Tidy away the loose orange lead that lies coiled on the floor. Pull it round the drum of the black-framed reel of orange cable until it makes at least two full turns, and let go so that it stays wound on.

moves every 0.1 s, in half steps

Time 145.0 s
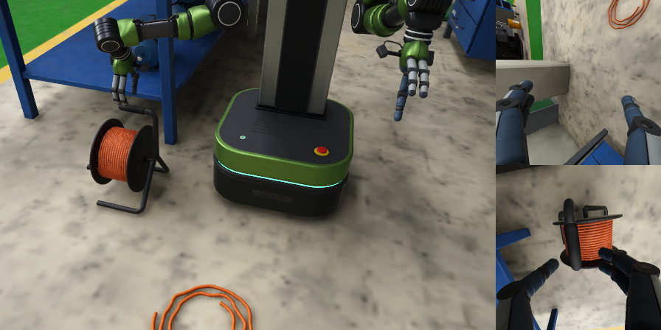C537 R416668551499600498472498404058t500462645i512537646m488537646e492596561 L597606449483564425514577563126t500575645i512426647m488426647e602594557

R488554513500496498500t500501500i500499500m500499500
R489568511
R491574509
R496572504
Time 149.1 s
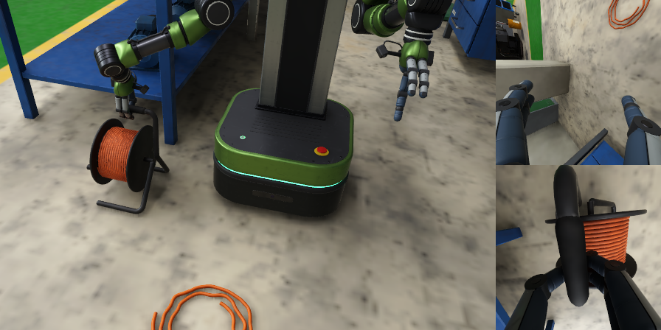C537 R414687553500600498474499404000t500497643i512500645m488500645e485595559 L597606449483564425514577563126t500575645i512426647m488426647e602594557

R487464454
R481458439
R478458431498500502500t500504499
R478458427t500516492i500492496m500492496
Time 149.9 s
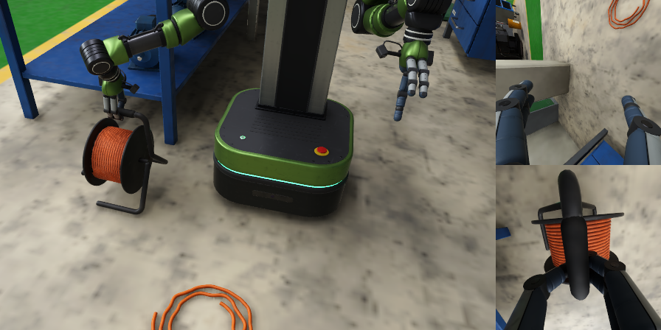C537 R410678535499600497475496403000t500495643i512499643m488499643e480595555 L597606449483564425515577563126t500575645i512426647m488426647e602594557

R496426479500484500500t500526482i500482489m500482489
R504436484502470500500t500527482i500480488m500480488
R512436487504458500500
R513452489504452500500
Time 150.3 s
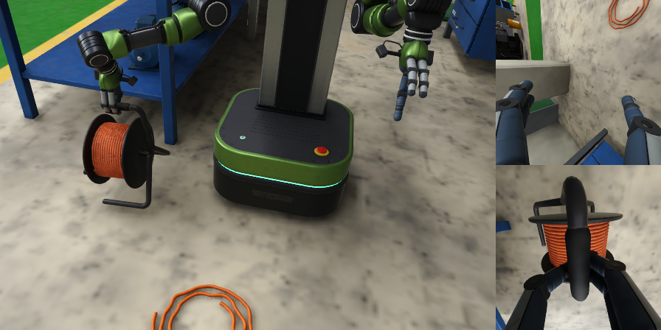C537 R410670532500600497487497401000t500495643i512500644m488500644e482595556 L597606449483564425515577563126t500575645i512426647m488426647e601594557

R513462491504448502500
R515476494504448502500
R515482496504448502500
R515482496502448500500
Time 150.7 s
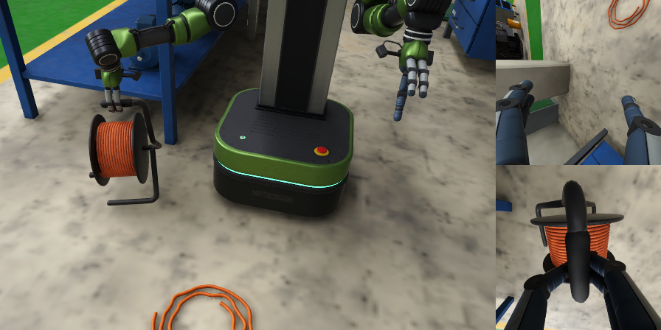C537 R412668531500600499515499401000t500495643i512500644m488500644e487596558 L597606449483564425515577563126t500575645i512426647m488426647e601594557

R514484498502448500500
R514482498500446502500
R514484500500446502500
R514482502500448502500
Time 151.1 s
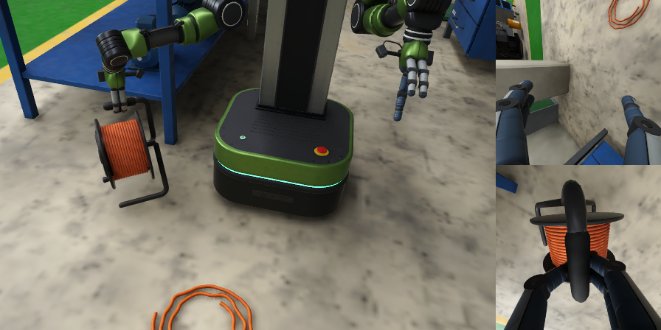C537 R414668530500600500542500409000t500495643i512499644m488500644e493596561 L597606449483564425515577563126t500575645i512426647m488426647e602594557

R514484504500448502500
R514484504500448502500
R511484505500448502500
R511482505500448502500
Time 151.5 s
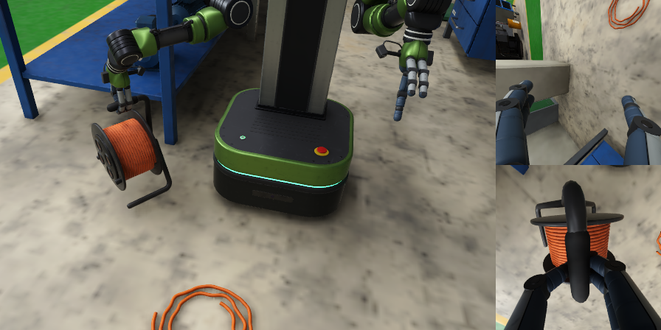C537 R416668531500600500563500422000t500495643i512500644m488500644e498596565 L597606449483564425515577563126t500575645i512426647m488426647e602594557

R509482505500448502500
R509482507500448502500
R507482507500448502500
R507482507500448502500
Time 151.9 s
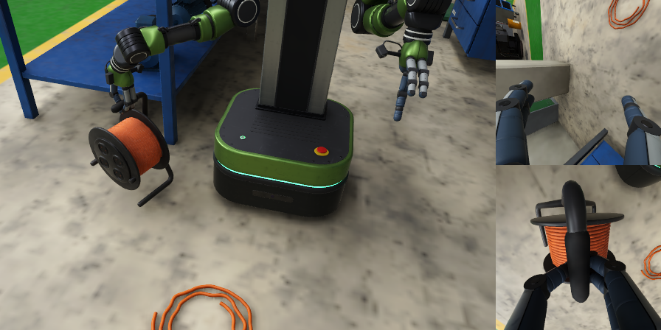C537 R418668532501600500584500446000t500495643i512500644m488500644e504595568 L597606449483564425515577563126t500575645i512426647m488426647e602594557

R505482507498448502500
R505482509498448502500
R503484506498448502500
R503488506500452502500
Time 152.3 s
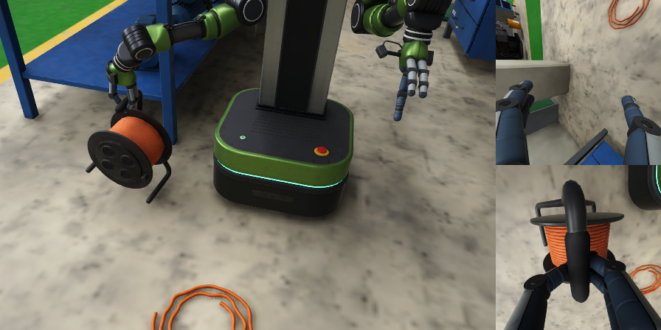C537 R418668533501600500596499471000t500495643i512499644m488500644e508595570 L597606449483564425515577563126t500575645i512426647m488426647e602594557

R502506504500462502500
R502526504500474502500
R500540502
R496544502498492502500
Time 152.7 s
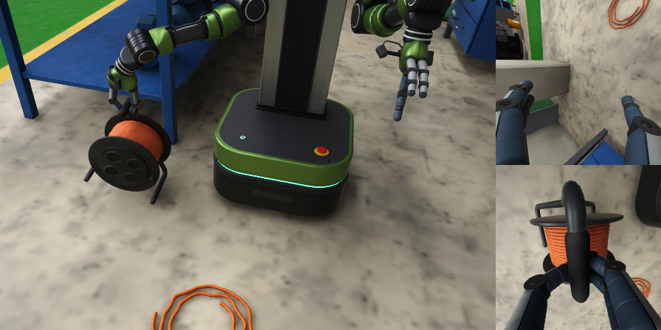C537 R419674534501600500599499488000t500496643i512499644m488500644e510594570 L597606449483564425515577563126t500575645i512426647m488426647e602594557

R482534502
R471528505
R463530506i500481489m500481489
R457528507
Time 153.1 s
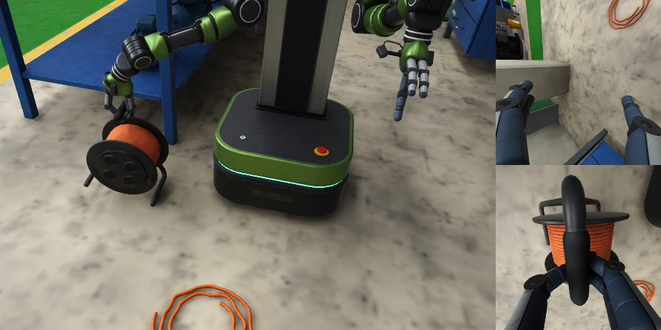C537 R413678534499600499600501490000t500497642i512497643m488497643e505595567 L597606449483564425514577563126t500575645i512426647m488426647e602594557

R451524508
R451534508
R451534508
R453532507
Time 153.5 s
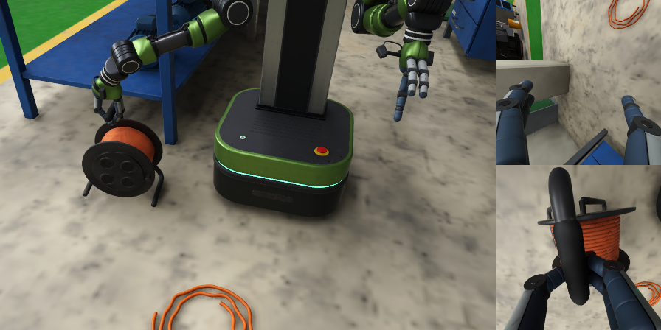C537 R404683535500600499600500490000t500496642i512497643m488497643e497596563 L597606449483564425514577563126t500575645i512426647m488426647e601594557

R461532508
R473532509
R487524509t500524485i500484490m500484490
Rt500518490i500489494m500489494
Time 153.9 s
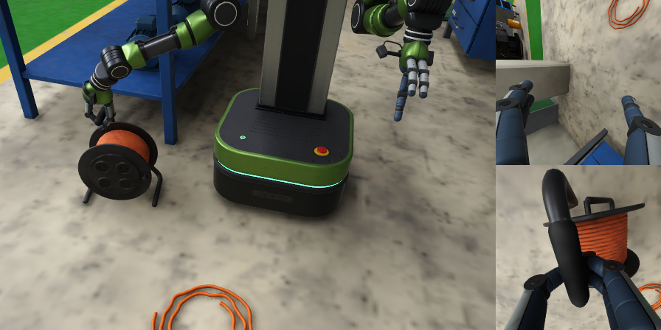C537 R397687535499600499600501490000t500496642i512497643m488497643e489596560 L597606449483564425514577563126t500575645i512426647m488426647e602594557

R509510505t500512493i500494496m500494496
Rt500506497i500499499m500499499
Rt500500499i500503501m500503501
Rt500498501i500505502m500505502
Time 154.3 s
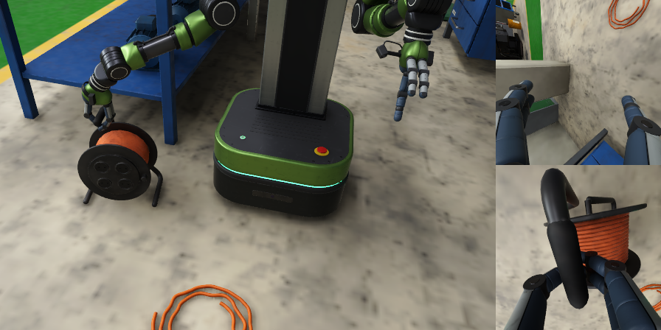C537 R397688535499600499600501490000t500494643i512500644m488500644e489596560 L597606449483564425514577563126t500575645i512426647m488426647e602594557

Rt500498501
Rt500491503i500513505m500513505
Rt500473507i500536509m500529508
Rt500453506i500548507m500553506
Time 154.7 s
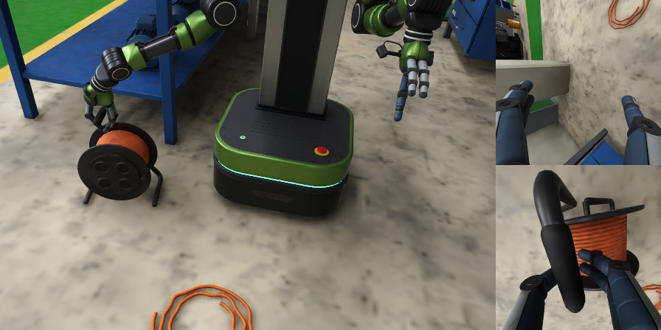C537 R398688536500600499600500490012t500484647i512514650m488513650e489596560 L597606449483564425514577563126t500575645i512426647m488426647e602594557

Rt500443500i500554499m500555500
Rt500461497i500540495m500540496
Rt500476494i500526494m500522495
Rt500489496i500514495m500514495
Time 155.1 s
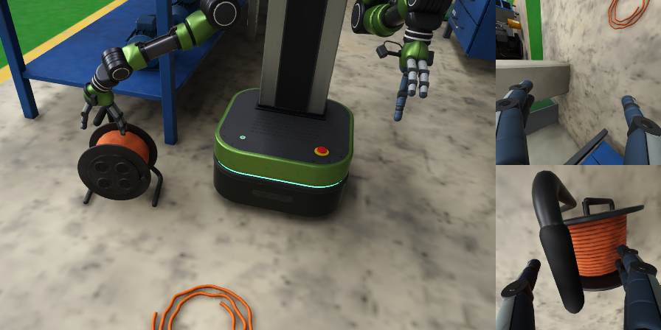C537 R398688536500600499599500490120t500430648i512568650m488566650e489596560 L597606449483564425514577563126t500575645i512426647m488426647e602594557

Ri500506497
R500494500m500505498
R500474500t500500499m500501499
R500448498t500501500
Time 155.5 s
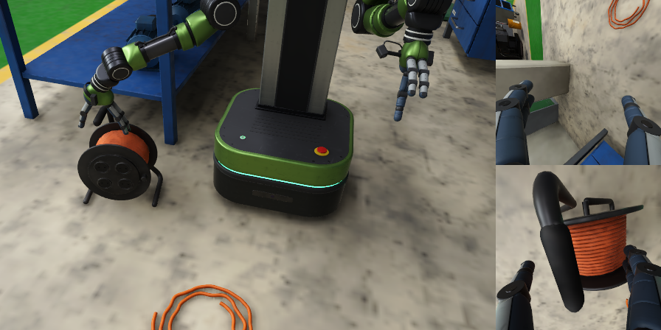C537 R398688536500600499599500490126t500424645i512574647m488574647e490596560 L597606449483564425514577563126t500575645i512426647m488426647e602594557

R501416490500498500500
R503400472500492500500t500504500i500496500m500496500
R508414428500480500500t500512500i500488500m500488500
R514440379500466500500t500512500
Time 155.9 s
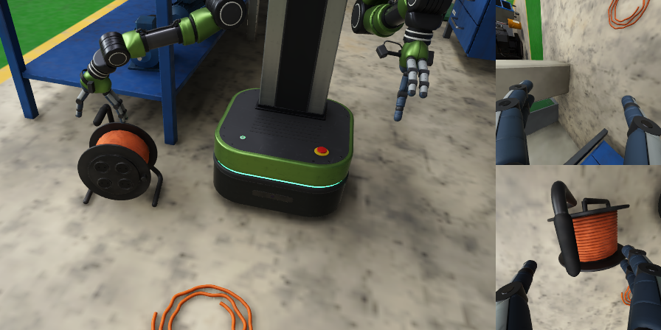C537 R398675532500600499600500493122t500430646i512569647m488569647e493596562 L597606449483564425514577563126t500575645i512426647m488426647e602594557

R525466342500456500500t500511499i500490499m500490499
R537478325500450500500t500511499i500490499m500490499
R553484321500450498500t500512500i500489500m500489500
R565486320500450498500t500513500i500488500m500488500
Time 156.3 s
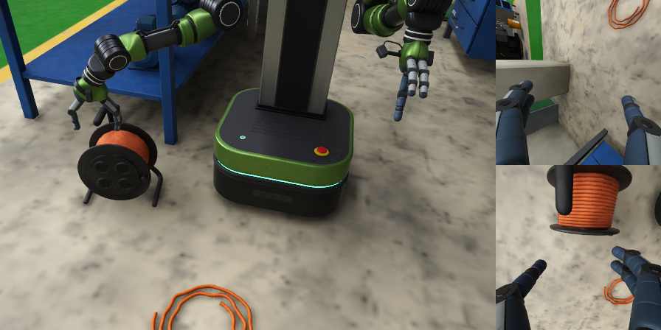C537 R403670507500600501598500518093t500445645i512555646m488555647e489596558 L597606449483564425514577563126t500575645i512426647m488426647e602594557

R579486324498450500500t500513496i500488498m500488498
R588484329498450500500t500512492i500488495m500488494
R601484339498450500500t500514485i500487489m500487488
R611484344498452498500t500509493i500491494m500492494
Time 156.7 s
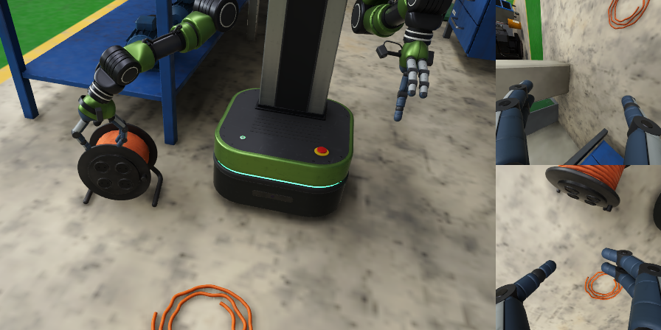C537 R416668480499600501590500543060t500461638i512539641m488538641e486595552 L597606449483564425514577563126t500575645i512426647m488426647e602594557

R624484353498452498500t500511498i500491498m500492498
R631484360498454498500t500501496i500497493m500497493
R640482369498454498500i500498493m500498493
R647482378498454498500
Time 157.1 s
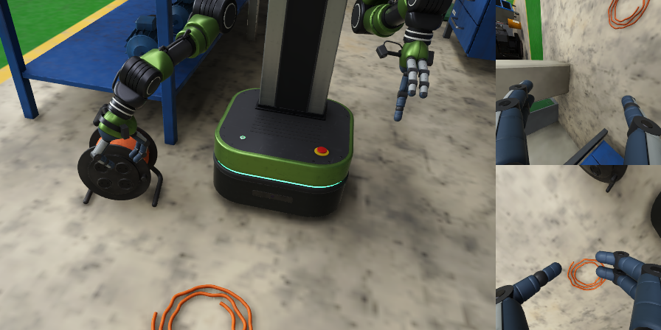C537 R435665458499600501577500564046t500468631i512531633m488531633e486594545 L597606449483564425514577563126t500575645i512426647m488426647e602594557

R656482387498454498500t500506497i500497499m500497499
R663482396498454500500t500500499i500500499m500500499
R670482409498456500500t500499500
R673480419498456498500i500502499
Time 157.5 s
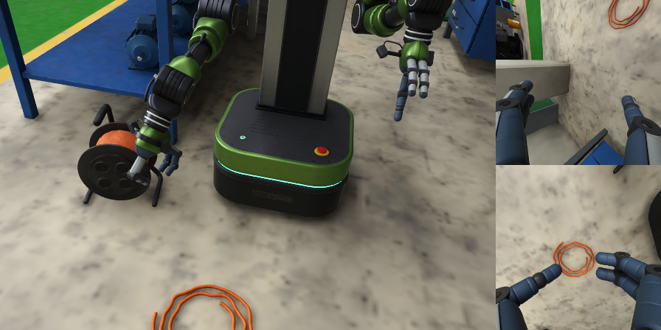C537 R460663441499600500559500581045t500469629i512531631m488531631e489593538 L597606449483564425514577563126t500575645i512426647m488426647e602594557

R667480433500458498500
R658482444500462498500
R630486459500470498500
R600488471498478498500
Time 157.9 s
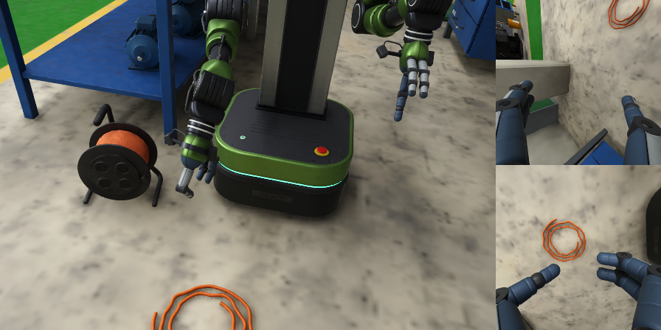C537 R484660431499600501540500591048t500467629i512532631m488532631e494591532 L597606449483564425514577563126t500575645i512426647m488426647e602594557

R562492485498486498500
hold
hold
hold
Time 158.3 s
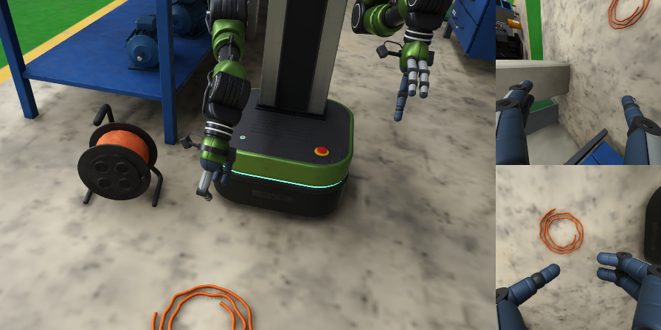C537 R492659429500600500535500594048t500467629i512532631m488532631e496591531 L597606449483564425514577563126t500575645i512426647m488426647e602594558

R500498500500500500500
hold
R500500502
R500504502 L500502502
R500512502e500512500 L500510502e500512498
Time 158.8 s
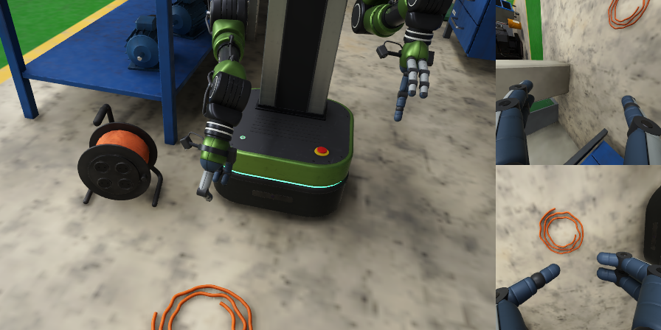C537 R492660429500600500535500594048t500467629i512532631m488532631e496591531 L597607449483564425514577563126t500575645i512426647m488426647e602594558

R500522500e500524498 L500522502e500524498
R500532500e500538500 L500534500e500538496
R500542500e500548500 L500544500e500548496
R500554500e500554500 L500554500e500554500
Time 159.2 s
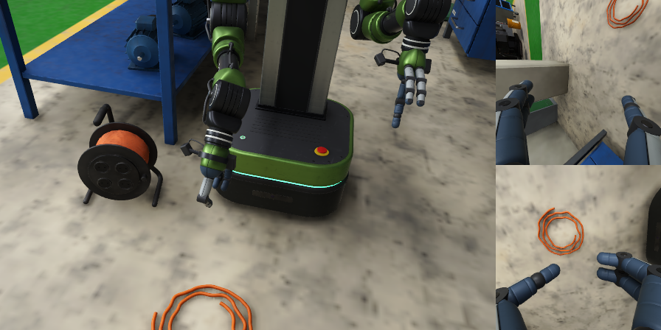C537 R492665429500600500535500594048t500467629i512532631m488532631e496595531 L597612449483564425514577563126t500575645i512426647m488426647e602598558

R500564502e500556498 L500564502e500556504
R500568502e500556498 L500568502e499556506
R500564500e500556498 L500564502e500556504
R500560500e500556498 L500560502e500558500
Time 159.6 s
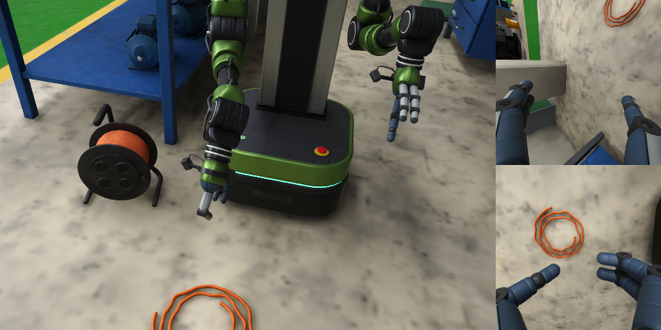C537 R492674429500600500535500594048t500467629i512532631m488532631e496604531 L597621449483564425514577563126t500575645i512426647m488426647e602607558

R500556500e500558498 L500556502e500558498
R500558502e500558500 L500558500e500558498
R500554502e500558500 L500554500e500558498
R500556502e500558500 L500556500e500558498
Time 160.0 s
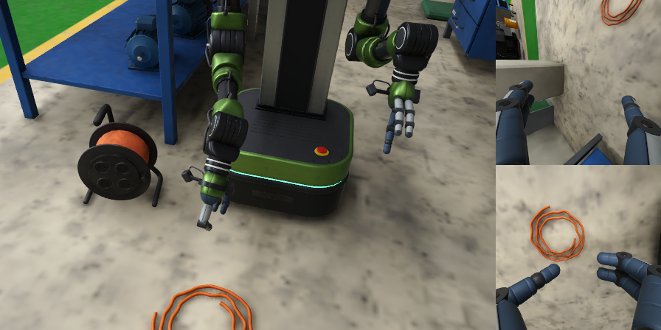C537 R492685429500600500535500594048t500467629i512532631m488532631e496613531 L597632449483564425514577563126t500575645i512426647m488426647e602616558

R500554500e500558500 L500554502e500558498
R500558500e500558498 L500558502e500558500
R500556500e500558498 L500556502e500558500
R500558500e500558498 L500558500e500558500
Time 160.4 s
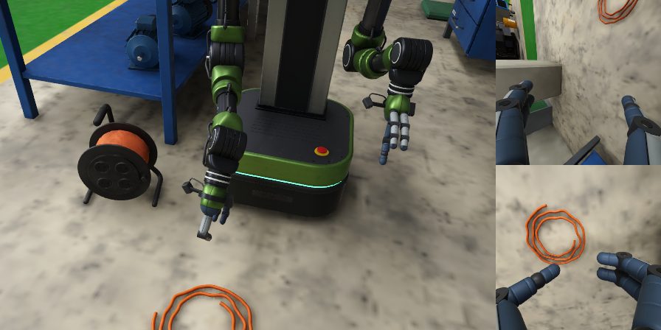C537 R492694429500600500535500594048t500467629i512532631m488532631e496622531 L597641449483564425514577563126t500575645i512426647m488426647e602625558

R500556500e500558500 L500556500e500558498
R500558500e500558500 L500558500e500558500
R500556500e500558500 L500556502e500558498
R500556502e500558500 L500556502e500558500
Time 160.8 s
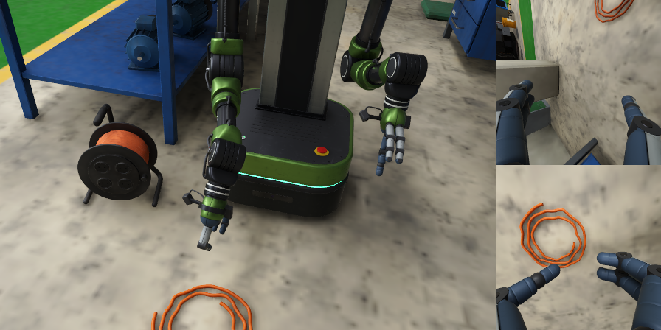C537 R492703429500600500535500594048t500467629i512532631m488532631e496631531 L597650449483564425514577563126t500575645i512426647m488426647e602634558

R500554502e500558500 L500554502e500558498
R500554502e500558500 L500554500e500558498
R500554500e500558500 L500554500e500558498
R500556500e500558498 L500558500e500558500
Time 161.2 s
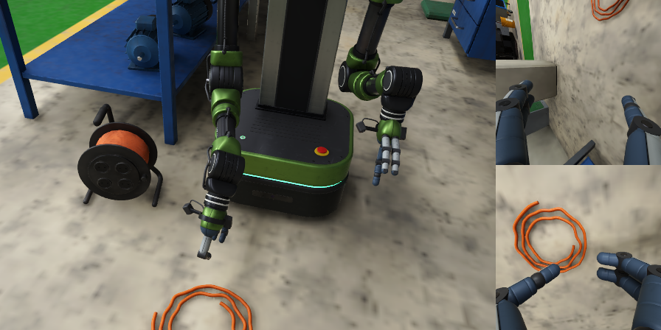C537 R492711429500600500535500594048t500467629i512532631m488532631e496640531 L597658449483564425514577563126t500575645i512426647m488426647e602643558

R500558500e500558498 L500558502e500558500
R500558500e500558500 L500558502e500558500
R500556500e500558500 L500556502e500558498
R500556500e500558500 L500556500e500558498
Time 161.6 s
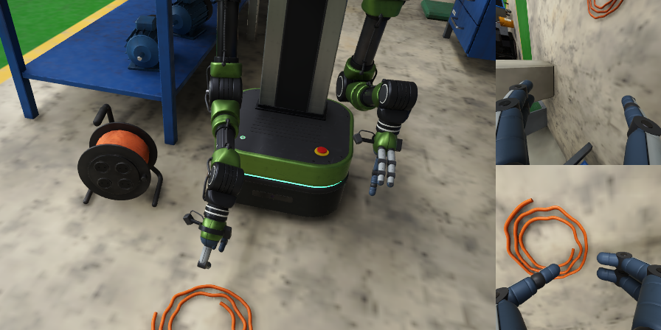C537 R492721429500600500535500594048t500467629i512532631m488532631e496649531 L597668449483564425514577563126t500575645i512426647m488426647e602652558

R500554500e500558500 L500554500e500558498
R500550500e500558500 L500550500e500558496
R500542500e500556502 L500542500e501556492
R500530500e500544502 L500530500e501544494
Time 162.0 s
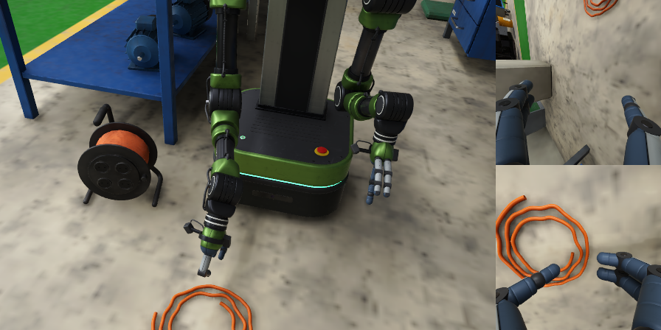C537 R492728429500600500535500594048t500467629i512532631m488532631e496658531 L597675449483564425514577563126t500575645i512426647m488426647e602661558

R500518500e500528502 L500518500e500528496
hold
hold
hold
R502504502
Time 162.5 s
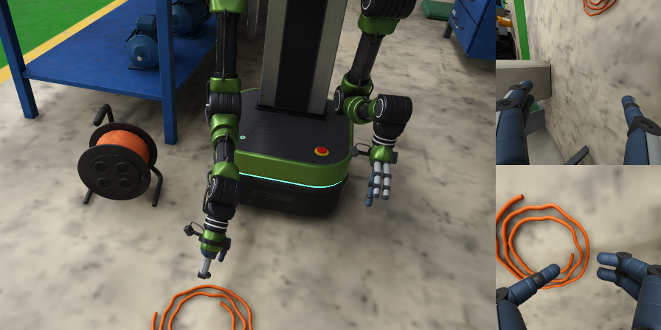C537 R492730429500600500535500594048t500467629i512532631m488532631e496661531 L597677449483564425514577563126t500575645i512426647m488426647e602664557

R508522503500508500500
R513546506500518500500
R523578507500528500500
R529600507500536500500
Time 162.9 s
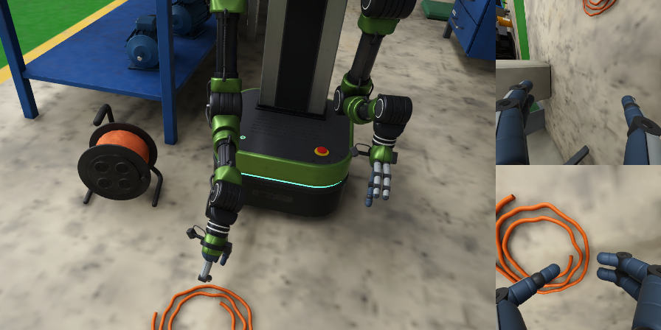C537 R494736430500600500542500591048t500467629i512532631m488532631e497661530 L597677449483564425514577563126t500575645i512426647m488426647e602664557

R527606507500532500500
R521598507498524500500
R513584506498514500500
R508568503498508500500
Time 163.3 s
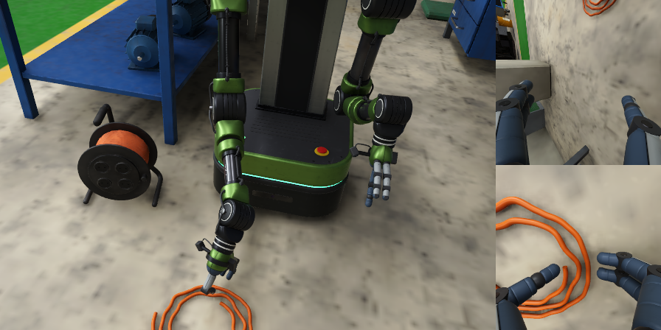C537 R497752431500600500555500584048t500467629i512532631m488532631e499658522 L597677449483564425514577563126t500575645i512426647m488426647e602664557

R504544500
R502524500
hold
hold
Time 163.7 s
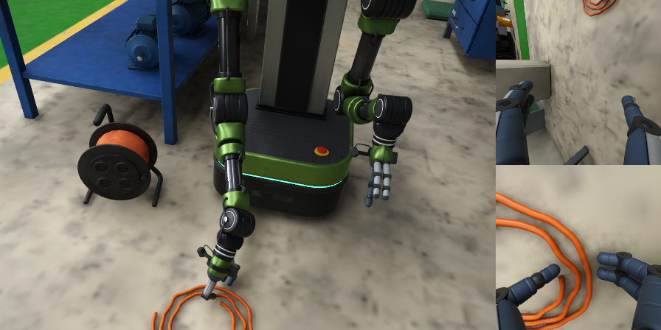C537 R498757431500600500556500583048t500467629i512532631m488532631e500656518 L597677449483564425514577563126t500575645i512426647m488426647e602664557

hold
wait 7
R500504502
R500508502
R500512500
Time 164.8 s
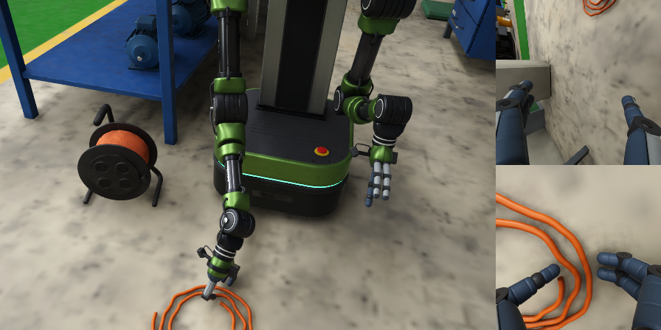C537 R498758431500600500556500583048t500467629i512532631m488532631e500655518 L597677449483564425514577563126t500575645i512426647m488426647e602664557

R500512500
R500512500
R500512502
R500512500
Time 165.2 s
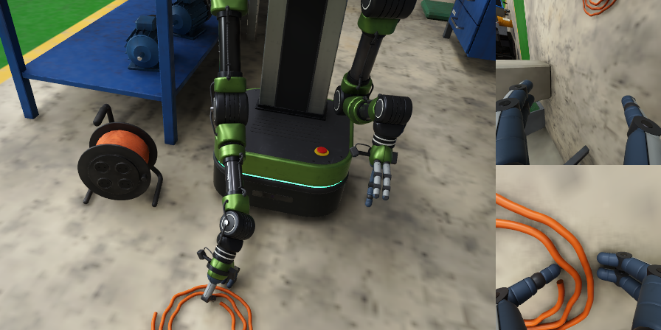C537 R498760431500600500556500583047t500468629i512532631m488532631e500654515 L597677449483564425514577563126t500575645i512426647m488426647e602664557

R500498500
hold
Rt500498501i500499500
Rt500498501
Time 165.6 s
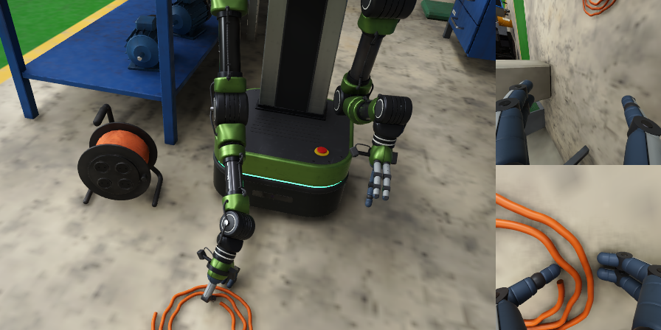C537 R498760431500600500556500583048t500467629i512532631m488532630e500654515 L597677449483564425514577563126t500575645i512426647m488426647e602664557

Rt500498501
hold
Rt500504500i500495500m500495500
Rt500505500
Rt500505500i500495500m500495500
Rt500505500i500495500m500495500
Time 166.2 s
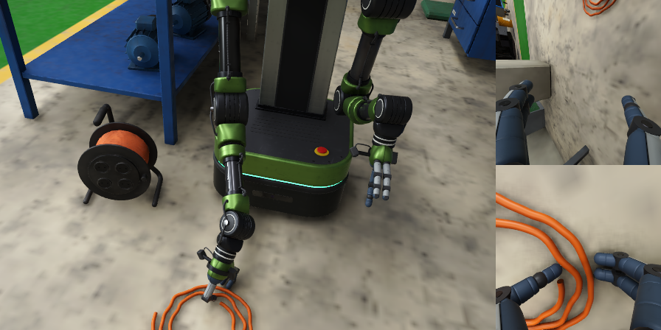C537 R498760431500600500556500583040t500470630i512528631m488527630e500654515 L597677449483564425514577563126t500575645i512426647m488426647e602664557

Rt500505500i500495500m500495500
Rt500505500i500495500m500495500
R500500502t500505500i500495500m500495500
R500502502t500505500i500495500m500495500
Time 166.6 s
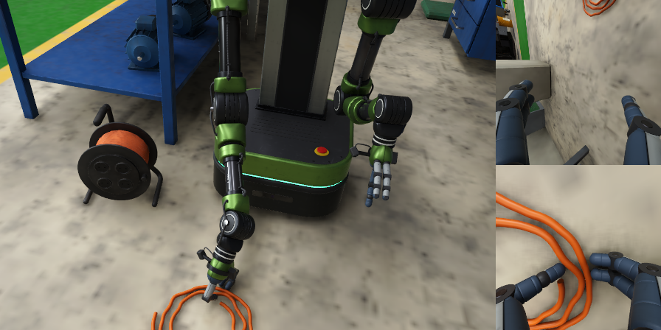C537 R498760430500600500556500583031t500474630i512522630m488523631e500654515 L597677449483564425514577563126t500575645i512426647m488426647e602664557

R500504502t500506500i500495500m500495500
Rt500506499i500495500m500494499
Rt500506499i500495500m500499499
Rt500506499i500495500
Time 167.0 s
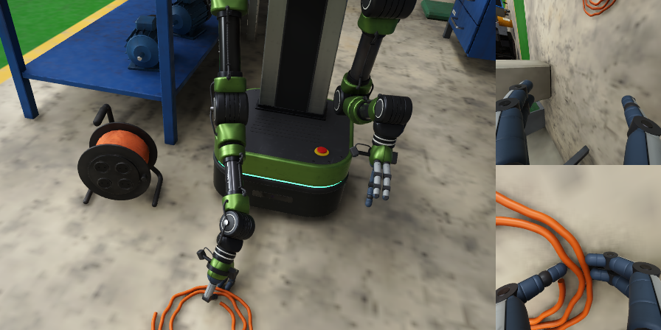C537 R498759430500600499556501583026t500477630i512517631m488523631e500654515 L597677449483564425514577563126t500575645i512426647m488426647e602664557

Rt500506499i500495500
Rt500504499i500499500
Rt500507496i500495498m500494498
R500504504t500515491i500489495m500488495
Rt500522485i500483491m500482491
hold
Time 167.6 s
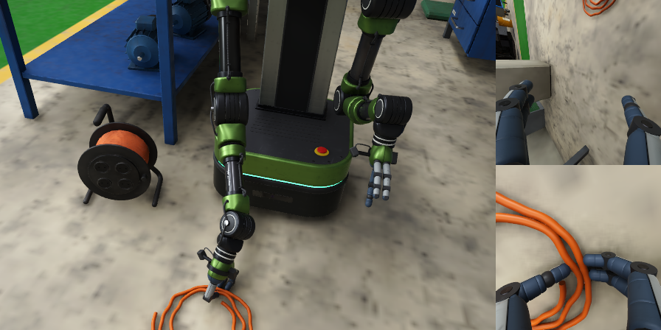C537 R498760431500600500556500583017t500482627i512514629m488520630e500654515 L597677449483564425514577563126t500575645i512426647m488426647e602664557

R498500500t500518488m500485493
Ri500486493m500485493
R498502500
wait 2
R500504500
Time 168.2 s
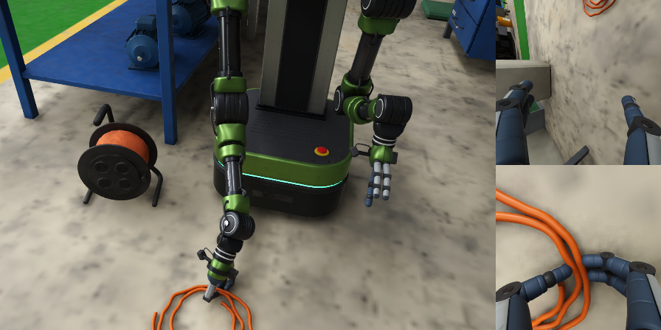C537 R498760431500600500556500583015t500483627i512513628m488519629e500654515 L597677449483564425514577563126t500575645i512426647m488426647e602664557

hold
R498502500
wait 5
R498496500e499490494 L500492500
R498488500e499482494 L500484500e500486500
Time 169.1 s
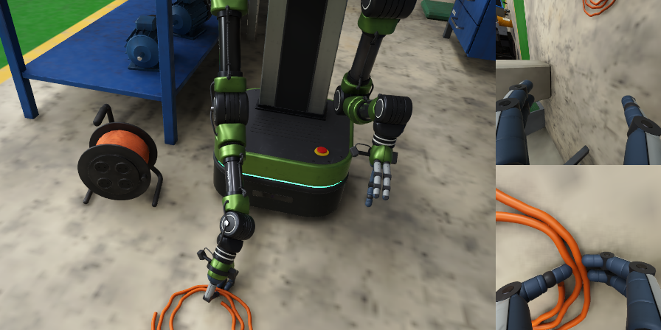C537 R498760431500600500556500583015t500483627i512513629m488519629e500654515 L597677449483564425514577563126t500575645i512426647m488426647e602664557

R498474500e499470494 L500472500e500474500
R500460500e500460496 L500460502e500462500
R500448500i500486493e500450500 L500450502e500452500
R500438500e499448506 L500440502e500446498
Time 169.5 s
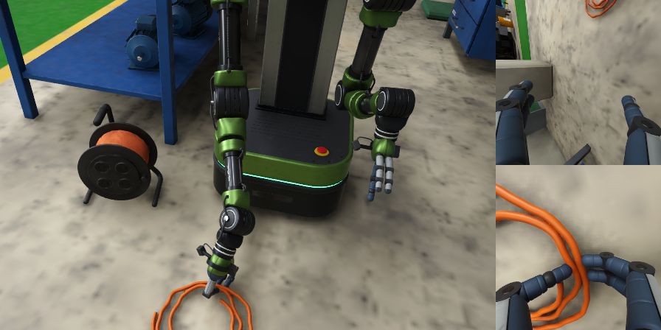C537 R498755431500600500556500583015t500483627i512512629m488518629e500648514 L597670449483564425514577563126t500575645i512426647m488426647e602659557

R500428500e498452514 L500430502e501444494
R500430500e499450512 L500432500e501444494
R500434500e499446506 L500436500e500444496
R500438500e500442500 L500440500e500442498
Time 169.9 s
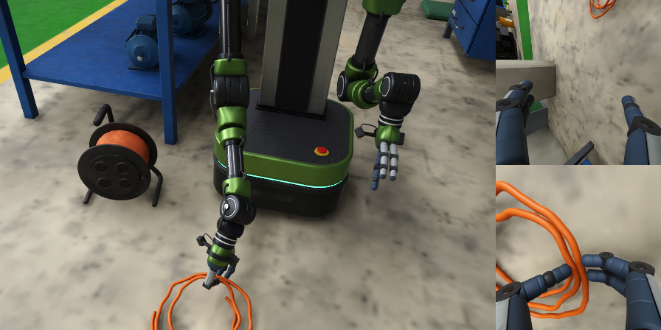C537 R498744431500600500556500583014t500483627i512512629m488518629e500640516 L597660449483564425514577563126t500575645i512426647m488426647e602651556

R500440500t500518488e500440500 L500440500e500442500
R500438500i500486493e500442500 L500440500e500442500
R500438502e500442502 L500438502e500442498
R500440502m500487494e500442500 L500440502e500442500
